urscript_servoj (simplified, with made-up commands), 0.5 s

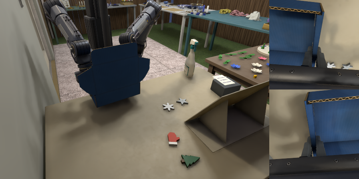R joints 19 4 12 112 -27 48 11, 426 -315 720, 29 -3 -96, 11 99 0, 8. L joints -28 41 24 89 -46 63 63, 451 -82 722, 29 -3 -96, 11 99 0, 8. Torso joints 204. Base. Camera 1108 -508 1186, -70 45 -55, 56 83 -2
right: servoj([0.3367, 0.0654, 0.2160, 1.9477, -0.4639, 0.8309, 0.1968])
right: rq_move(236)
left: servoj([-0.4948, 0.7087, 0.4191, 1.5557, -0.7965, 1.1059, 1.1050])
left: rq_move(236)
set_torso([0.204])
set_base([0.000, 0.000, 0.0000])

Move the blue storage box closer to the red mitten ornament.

right: servoj([0.3570, 0.0656, 0.2368, 1.9564, -0.4732, 0.8196, 0.2063])
right: rq_move(242)
left: servoj([-0.4933, 0.7095, 0.4172, 1.5625, -0.7998, 1.0969, 1.1077])
left: rq_move(242)
set_torso([0.256])
set_base([0.000, 0.000, 0.0001])
